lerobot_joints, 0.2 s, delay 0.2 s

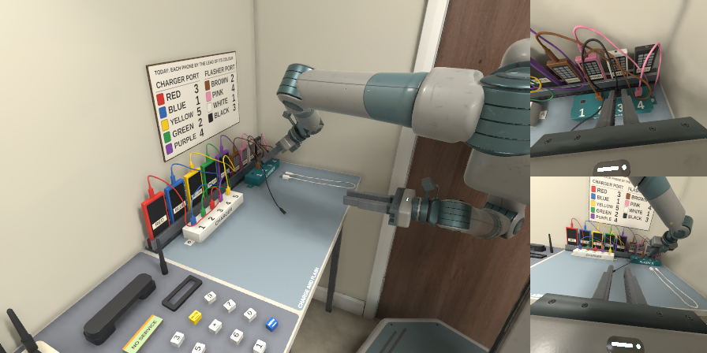R joints -4 5 -78 123 -73 -67 -124, 371 132 113, 96 28 -10, 28 -96 1, 26. L joints 90 0 -126 70 -130 65 113, 824 33 65, 69 25 -68, 34 -94 0, 14. Torso joints 724. Base. Camera 7 814 569, 64 -61 -46, -69 -72 -1
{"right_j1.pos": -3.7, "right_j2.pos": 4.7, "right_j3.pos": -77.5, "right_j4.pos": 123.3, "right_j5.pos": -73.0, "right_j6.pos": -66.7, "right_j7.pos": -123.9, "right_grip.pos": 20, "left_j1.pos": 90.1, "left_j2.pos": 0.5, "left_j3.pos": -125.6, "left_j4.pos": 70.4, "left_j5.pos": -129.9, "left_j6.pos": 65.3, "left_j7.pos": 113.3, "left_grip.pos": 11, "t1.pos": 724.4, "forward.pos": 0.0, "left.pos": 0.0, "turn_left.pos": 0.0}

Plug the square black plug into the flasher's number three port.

{"right_j1.pos": -3.7, "right_j2.pos": 4.7, "right_j3.pos": -77.4, "right_j4.pos": 123.3, "right_j5.pos": -72.8, "right_j6.pos": -66.7, "right_j7.pos": -124.0, "right_grip.pos": 20, "left_j1.pos": 88.6, "left_j2.pos": 0.2, "left_j3.pos": -125.5, "left_j4.pos": 68.3, "left_j5.pos": -129.3, "left_j6.pos": 64.0, "left_j7.pos": 112.1, "left_grip.pos": 0, "t1.pos": 724.1, "forward.pos": 0.0, "left.pos": -0.1, "turn_left.pos": 0.0}
